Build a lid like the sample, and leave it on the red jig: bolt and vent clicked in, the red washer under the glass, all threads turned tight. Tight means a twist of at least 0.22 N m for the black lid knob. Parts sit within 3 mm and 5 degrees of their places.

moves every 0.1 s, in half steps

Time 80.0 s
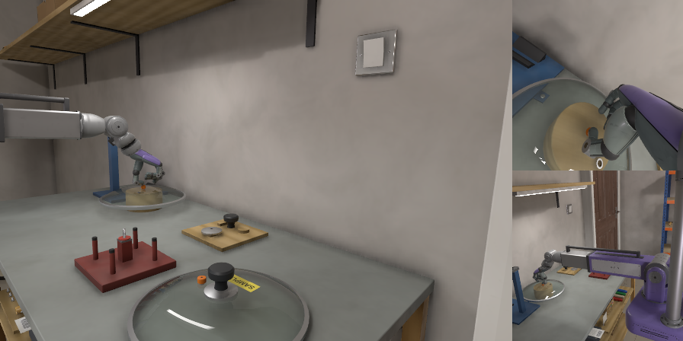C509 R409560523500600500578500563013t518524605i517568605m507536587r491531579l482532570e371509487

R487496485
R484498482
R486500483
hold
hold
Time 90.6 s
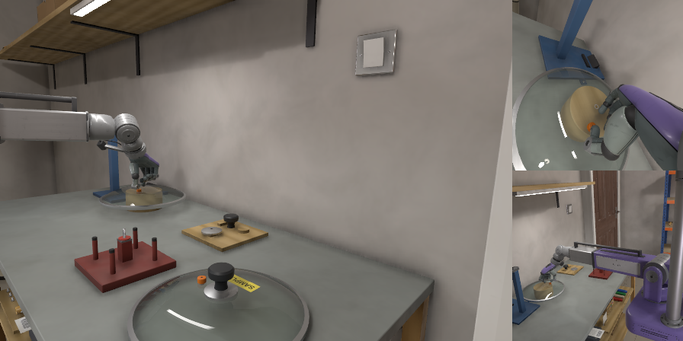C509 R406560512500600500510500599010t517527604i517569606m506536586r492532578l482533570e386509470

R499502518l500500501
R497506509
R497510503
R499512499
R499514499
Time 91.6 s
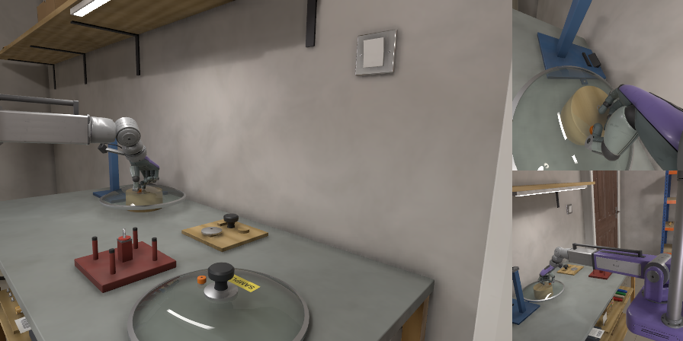C509 R406563514500600499510501599007t517530599i517569606m506536587r492532578l482532570e386512473

R500530503
R499530504t502494509
R501530507
R504530507t503493510
R507530504t503492511
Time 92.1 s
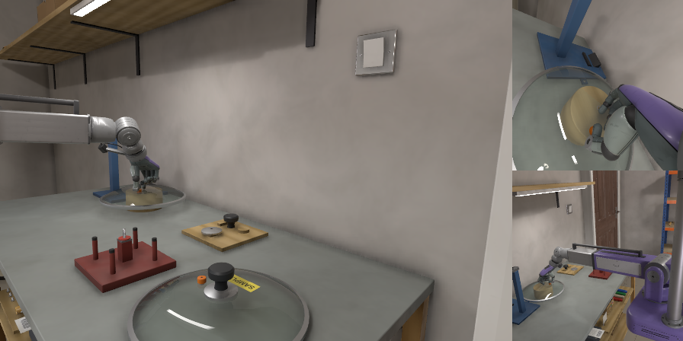C509 R406563514500600499510501599008t517529600i517569606m506536587r492532578l482532570e386512474

hold
R504532499t502492511
R500532497t501492511
R499532496t501491511
R499532499
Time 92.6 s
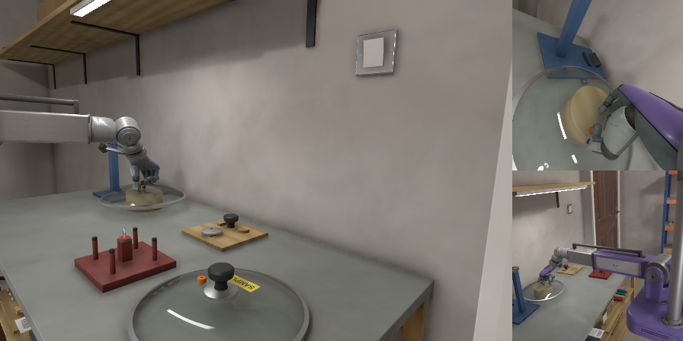C509 R406563514500600498510501599007t517530600i517569606m506536587r492532578l482532570e386512473

Rt502489512
hold
Rt503488512
hold
R501530499t503487512
R501520499t504486511
R501510501
R501500501t504486510
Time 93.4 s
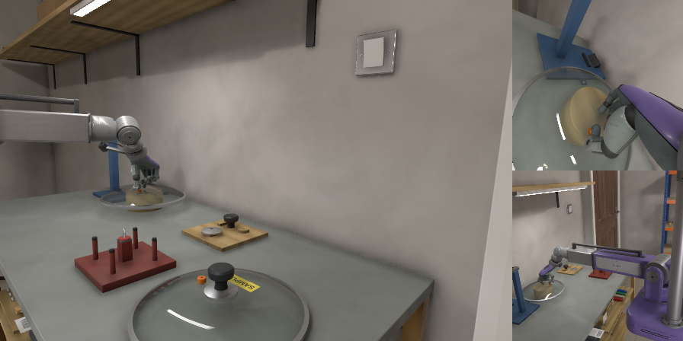C509 R406562514500600498510502599009t517528604i517569606m506536587r492532578l482532570e386511474

R500492497
R500476494503498500500t503489505
R501464490500496497500
R500468480491484486500t499502497
R495484470480468475500t497509494
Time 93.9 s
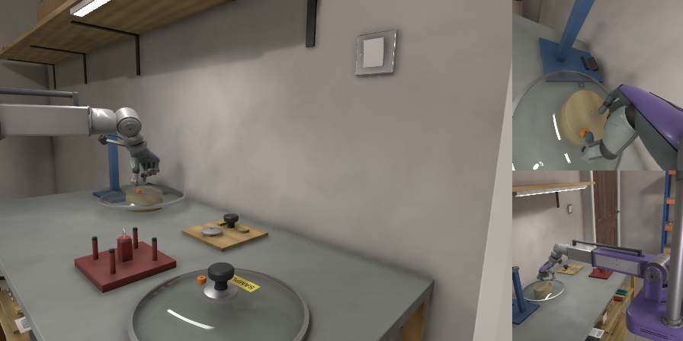C509 R406556513504600497505503600020t520517611i517569606m506536587r492532578l482532570e385505473

R481496471473456471500t497510494
R469498475469452469500t498507496
R456498482467448471500
R448498488467446474500
R439500494469446475500
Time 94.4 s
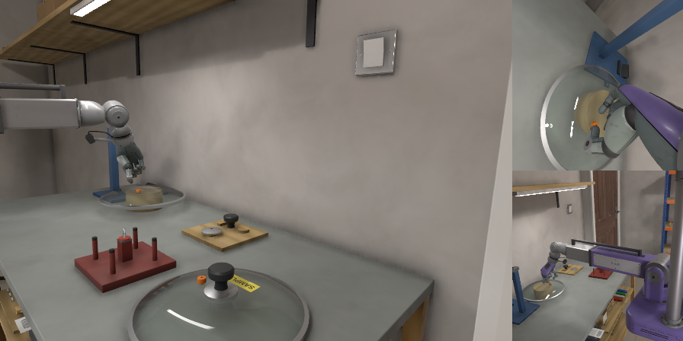C509 R399555507535591480468532589010t517527604i517569606m506536587r492532578l482532570e374500478

R435500498469444478500
R434500502469444481500
R436502505469444481500
R436502505467444482500
R439502505466446483500
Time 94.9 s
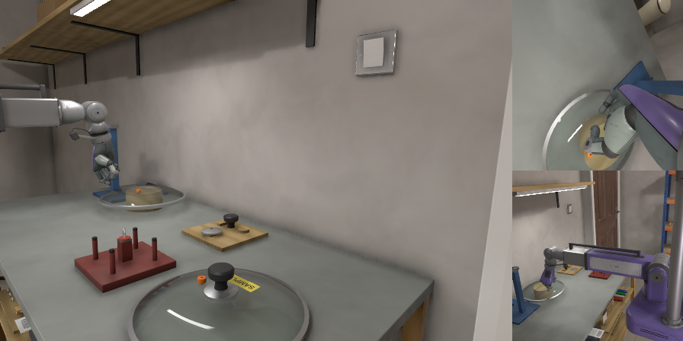C509 R384555508562576481441561552010t517527604i517569606m506536587r492532578l482532570e354500488

R444502506466446483500
R451504505466446486500
R458506500462446488500
R467508496460448489500
R480508489462454491500
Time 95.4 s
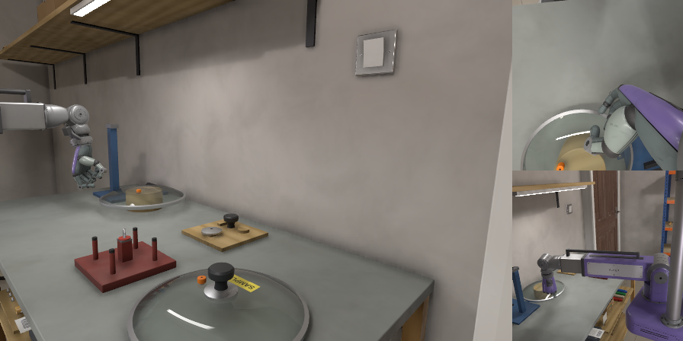C509 R372556509578563492437578498010t517527604i517569606m506536587r492532578l482532570e337503496

R493508482463460492500
R503508480470470493500
R505506483477480497500
R506502489487490499500
hold
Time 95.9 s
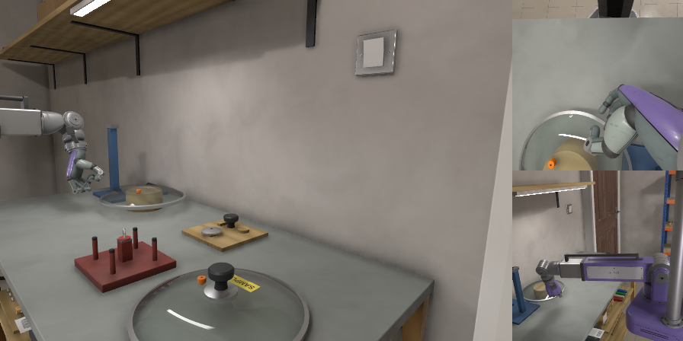C509 R372558506582558498445576465010t517527604i517569606m506536587r492532578l482532570e332508498

hold
hold
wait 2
R501500496
hold
hold
